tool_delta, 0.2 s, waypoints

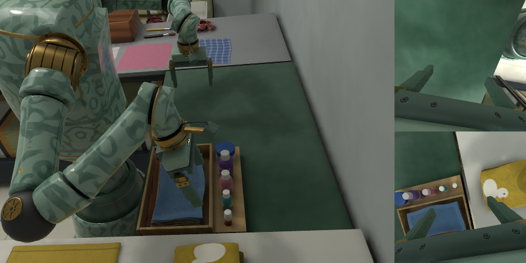R -58 562 530, 28 96 -1, -4 1 -100, 110. L -80 629 1042, -1 100 0, -100 -1 6, 110. Base. Camera 1537, -7 63 78, 99 10 0

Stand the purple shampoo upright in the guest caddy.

R494538498499499501500 L500500500 B500500500
